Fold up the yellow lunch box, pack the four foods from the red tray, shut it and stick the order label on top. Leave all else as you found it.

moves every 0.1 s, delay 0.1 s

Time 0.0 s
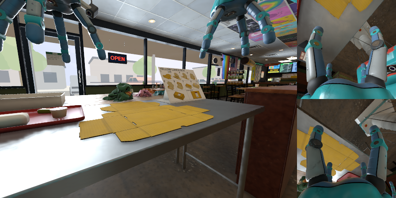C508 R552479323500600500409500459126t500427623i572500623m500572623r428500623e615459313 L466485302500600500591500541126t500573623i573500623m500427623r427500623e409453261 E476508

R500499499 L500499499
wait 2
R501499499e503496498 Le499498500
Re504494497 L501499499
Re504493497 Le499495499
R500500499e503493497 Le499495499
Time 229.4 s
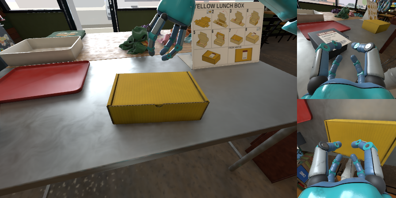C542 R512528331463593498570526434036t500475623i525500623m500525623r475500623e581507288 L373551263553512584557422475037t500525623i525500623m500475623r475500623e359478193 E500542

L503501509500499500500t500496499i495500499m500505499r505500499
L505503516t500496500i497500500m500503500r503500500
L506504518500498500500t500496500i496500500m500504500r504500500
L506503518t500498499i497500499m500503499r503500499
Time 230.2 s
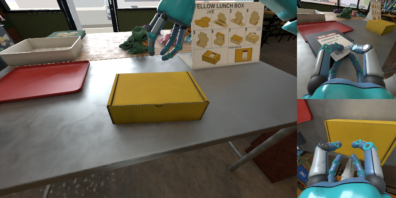C542 R512528331463593498570526434036t500475623i525500623m500525623r475500623e581507288 L375554275551512585557422477022t500518622i518500621m500482621r482500621e359483196 E500542

Lt500498499i497500499m500503499r503500499
Rt500505500i496500501m500495500r504500501 Lt500499501i500500502m500500502r500500502
Lt500497501i498500501m500502501r502500501
Rt500505500i496500500r504500500 Li498500501
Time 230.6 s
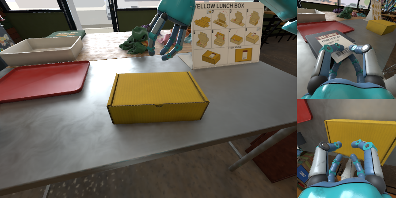C542 R512528331463593498570526434031t500478623i523500623m500522623r477500623e581507288 L375554275551512585558422477020t500517623i517500623m500483623r483500622e359483196 E500542

Rt500505500i494500500m500495500r506500500 Lt500496501i496500501m500504501r504500501
Rt500505500i494500500m500495500r506500500 Lt500495500i496500500m500504500r504500500
Rt500505500m500495500 Lt500495500i501500500m500505500r505500500
Rt500505500i494500500m500495500r506500500 Lt500495500m500506500r506500500
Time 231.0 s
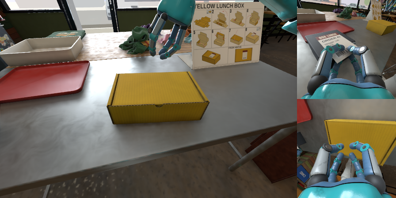C542 R512528331463593498570526434020t500484623i518500624m500517623r483500624e581507288 L375553275551512585558422477011t500512623i515500624m500487623r487500623e359483196 E500542

Rt500505500i494500500m500495500r506500500 Lt500499500m500505500
Rt500505500i494500500m500495500r506500500 Lm500505500r505500500
Rt500505500i494500500m500495500r506500500 Lt500501499m500506500r506500500
Rt500505500i494500500m500494500r506500500 Lm500506499r506500499
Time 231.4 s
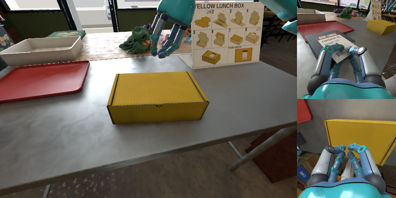C542 R512528331463593498570526434009t500490623i512500624m500512623r489500624e581507288 L375553275551512585558422477006t500512624i517500623m500492624r492500624e359483196 E500542

Rt500505500i493500499m500494500r507500499 Lt500495498i496500498m500505497r505500497
Rt500505500i493500499m500494500r507500499 Lt500492497i491500496m500509494r509500494
Rt500505499i494500499m500494499 Lt500493497m500507494r507500494
Rt500505497i492500496m500493496r508500496 Lt500494497m500508495r508500495
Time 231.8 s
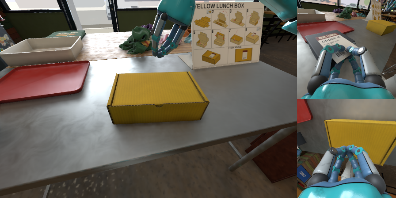C542 R512528331463593498570526434001t500493624i507500625m500507624r493500625e581507288 L375553275551512585557422476002t500509623i512500621m500494622r493500623e359483196 E500542

R499499500t500506496i490500495m500491495r510500495 Lt500493496m500509494r509500494
Rt500506497 Lt500492496i493500497m500510494r511500494
Rm500492496 Lt500491495i492500496m500512493r513500492
Lt500491495i490500495m500513492r514500491
Rt500506497 Lt500490494i489500494m500515491r516500490
Le498496507
Ri492500496r508500496 Le496493514
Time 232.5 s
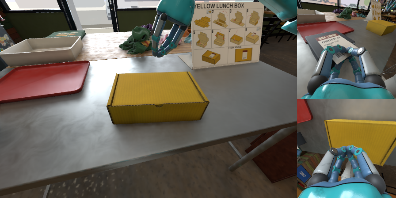C542 R512528331463593498570526434000t500494624i507500624m500507624r493500624e581507288 L375553275551512585557422476000t500507622i511500621m500495622r494500622e359482198 E500542

Le496492516
Le496494518
Rt500505497 Li491501495e497493516
Rm500493496 Le498494514
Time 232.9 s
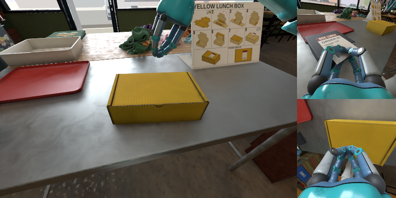C542 R512528331463593498570526434000t500493624i507500624m500507624r493500625e581507288 L375553275551512585557422476000t500507622i511500621m500495622r494500622e357479205 E500542

L499501498e498494515
Le498495517
Ri493500496 Le499496514
Rr507500496 L499500498e499497513
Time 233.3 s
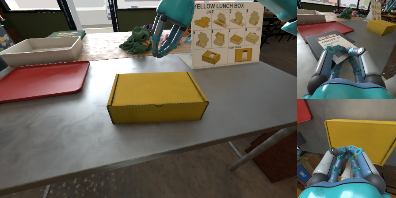C542 R512529331463593498570526434000t500493624i507500624m500507624r493500625e581507288 L375554275551512585558422476000t500507622i511500621m500495622r494500622e356477211 E500542

Rt500505497 Le499498514
L499500498499499500500e499499514
L499499496e500496509
L500496490
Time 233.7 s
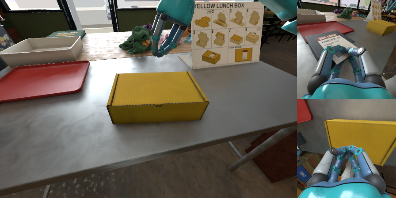C542 R512528331463593498570526434000t500493624i507500624m500507624r493500624e581507288 L375553275551512585558422477000t500507622i510500620m500495622r494500623e356475216 E500542

L502492483i492501496
Rt500504497 L504489478i493501496
L505484481t500493496i497502499m500511493r512500493
L505480481t500494497i499502500m500510494r511500494
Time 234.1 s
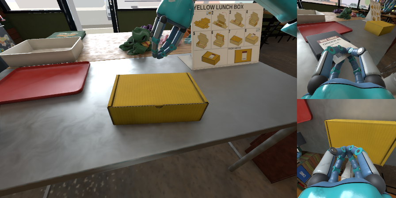C542 R512529331463593498570526434001t500493623i507500624m500507624r493500624e581507288 L377550268551513585558422478000t500507622i509500620m500494622r494500623e356470215 E500542

Ri494500496 L506475482i499502500
Rr506500496 L508470485500501500500i498502499
L512470496498502499500i498502499
Rm500494497 L521477520494504499500i498502499
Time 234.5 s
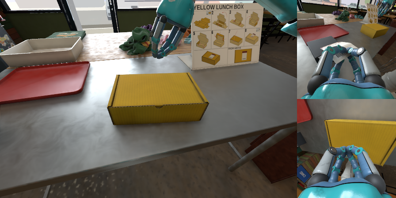C542 R512529331463593498570526434000t500493623i507500624m500507624r493500624e581507288 L380538263551514585557421478000t500507622i509500620m500494622r494500623e357458215 E500542

L529484541491506499500t499494496i498502499
L534488552489507498500t499493496i498503499r511500493
L536489554488508498500t499492495i496503498m500512492r513500492
Ri494500497r506500497 L538490551489507499500t499491495i494503497m500514491r515500491
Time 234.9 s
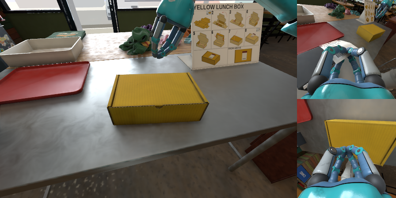C542 R512529331463593498570526434000t500493623i507500624m500507624r493500624e581507288 L395533283560525576553417485000t500507622i509500620m500494622r494500623e359450219 E500542

Rt500504498 L540492546491505499500t499490494i493503496m500515490r515500490
L544493540494504499500t499491494i494503497
L548495534496503499500t499491494i494503497
L553497526499502500500t499491494i495503497
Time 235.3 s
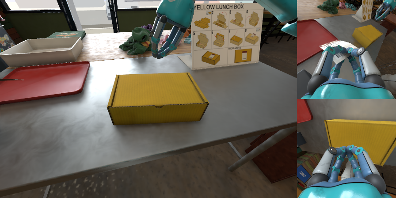C542 R512529331463593498570526434000t500493623i507500624m500507624r493500624e581507288 L414530301566531568551414490000t500507621i509500620m500494622r494500622e357458223 E500542

L553498520t499491494i495503497
L543499513501501500500t499491494i495503497e499533512
L534500508501500500500t499491494i495504497e501531509
L530500506502500500500t499493496i498503499m500511493r512500493e502533505
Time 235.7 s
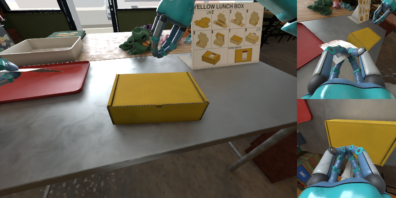C542 R512528331463593498570526434000t500493623i507500624m500507624r493500624e581507288 L434529308567531568551415489000t500507621i509500620m500494622r494500622e357472228 E500542

L532499506t499493496i500503500m500510494r511500494e504527513
L536499508502500500500t499493496i500504500
L541499511503500500500t499493496i500504500
Rt500503498 L545501511t499493496i499504500
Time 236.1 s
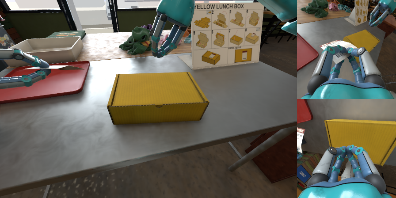C542 R512528331463593498570526434000t500493623i507500624m500507624r493500624e581507288 L450530312567528568550415486000t500507621i510500620m500494622r494500623e360481239 E500542

R501499499m500495497 L552501510502499501500t499493496i499504500
R502498499 L556502509t499493496i499504500
R503498499 L558503507t499493496i499504500
R504499500 L558504504500500500500t499493496i499504500
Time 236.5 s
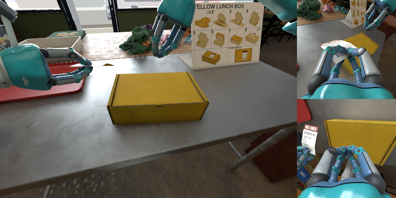C542 R513528331463593498570526434001t500493623i507500624m500507623r493500624e582507288 L477531317567528569551416485000t500507622i510500621m500494622r494500623e372491261 E500542

R505499499 L556505501499500499500t499492496i499504500
R505498499 L555506499498500500500t499492496i499504500
R506498500i495500497 L555506497498500500500t499492495i499504499
R506499500r505500497 L556506496497500500500t499492495i499504500
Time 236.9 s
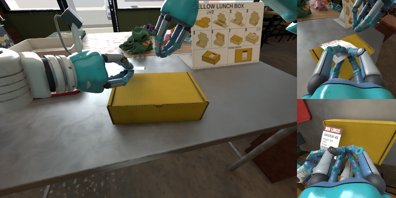C542 R515528331463593498570526434001t500493623i507500624m500507623r493500624e584507288 L499534316567529568551415486000t500507622i510500621m500494622r493500623e392502276 E500542

R506499499 L555507496497500500500t499492495i499504500
R505498499 L544505496498500500500t499493495i500504500
L522501497t499492495i498504499m500511494r512500493
Lt499493495i499504499m500510494r511500493
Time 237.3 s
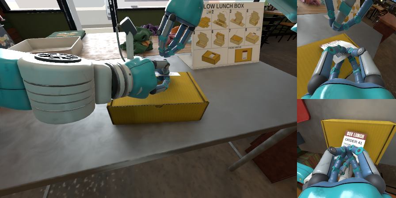C542 R517528331463593498570526434001t500493623i508500623m500507623r492500623e585507287 L517537315567531567551415489000t500507621i510500621m500494622r493500623e409507282 E500542

L499499499t499493496i499504500r511500494
Rm500495497 Lt499493496i500504500
R500507499 L500503499t499493496i499504500
R499523499 L499510497t499492496i499504500
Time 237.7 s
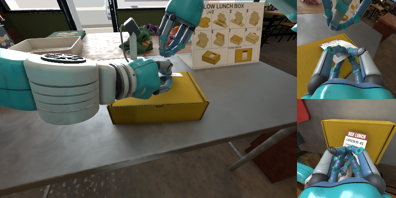C542 R517529331463593498570526434001t500493623i508500623m500507623r492500623e585508287 L517538315567531567551415489000t500507621i510500621m500494622r494500623e409508282 E500542

R498531498 L500514496t499492496i499504500
R499526497 L500512496t499492495i499504499
R500520496 L500509497t499493495i499504499
R500517496 L500506498t499493495i499504499
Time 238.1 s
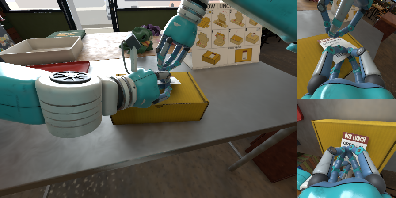C542 R516541330463593498570526434001t500493623i508500623m500507623r492500623e586513284 L517543314567531567551415489000t500507622i510500621m500494622r493500623e409511280 E500542

R500516496e500511492 L500503498t499493496i499504500
R500516496 Lt499493496i499504500
R500515497t500503498 L500499499t499493496i499504500
R500511498 Lt499492496i499504500
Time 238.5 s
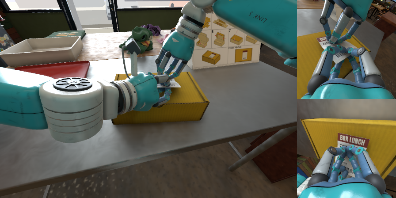C542 R516549329463593498570527434000t500493623i507500623m500506622r492500623e586516281 L517544314567531567551415489000t500507622i510500621m500494622r493500623e410512279 E500542

R500507499 Lt499492496i499504500
Lt499492495i499504499
R500506498 Lt499493495i499504499
Rm500497498 Lt499493495i499504499
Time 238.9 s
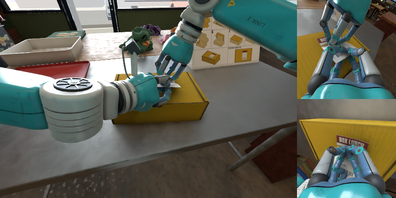C542 R516549330463593498570527434000t500493622i507500622m500506622r492500623e586516281 L517545314567531567551415489000t500507621i510500621m500494622r494500623e410512280 E500542

Ri497500498 Lt499493496i499504500
Rt500503498 Lt499493496i499504500
Ri497500499 Lt499493496i499504500
Ri497500499r504500498 L500498500t499492495i499504499
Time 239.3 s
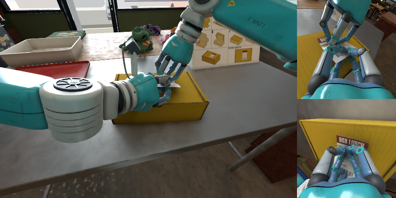C542 R516549330463593498570527434000t500493622i507500622m500506622r493500623e586516281 L517544314567531567551415489000t500507622i510500621m500494622r494500623e410512280 E500542

Rm500497499 Lt499492495i499504499
Rm500498499 Lt499492496i499504500
Ri498500499 Lt499494497i495500497
Rt500502498 Lt499495497
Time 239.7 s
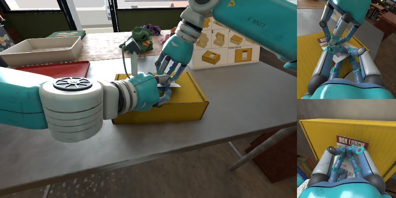C542 R516549330463593498570527434000t500493622i507500622m500506621r493500623e586516281 L517544314567531567551415489000t500507622i510500621m500494622r494500623e410512280 E500542

Lt499496497i496500498m500509495r509500495
Lt500498499i499500500m500503498r503500498
Lt500501500i502500501m500499500r499500500
Lt500502500i503500501m500498500r498500500
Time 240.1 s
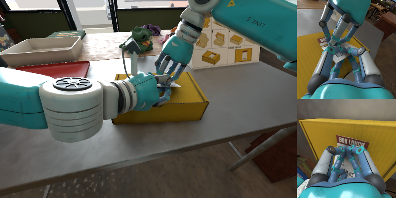C542 R516549330463593498570527434001t500492621i507500621m500506621r493500623e586516281 L517544314567531567551415489001t500508622i509500621m500493623r493500623e410512280 E500542

Ri499500500m500499499 Lt500503500i504500500m500497500r497500500
Lt500504500i505500500m500496500r495500500
Lt500506500i505500501m500493500r491500500
Ri499500500 L501498499t500505501i503500502m500492500r490500501
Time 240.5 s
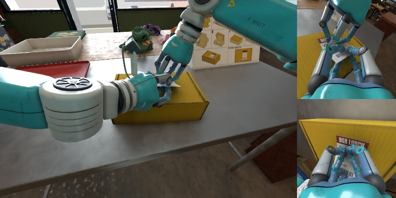C542 R516549330463593498570527434001t500492621i507500621m500507621r493500623e586516281 L516544314567531568551415489010t500512622i514500621m500489623r490500622e410512280 E500542

Li501500502m500494500r490500501
Rr503500498 Lm500498500r491500501
L501499497i500500501m500498501
L500499493t500501500r493500501
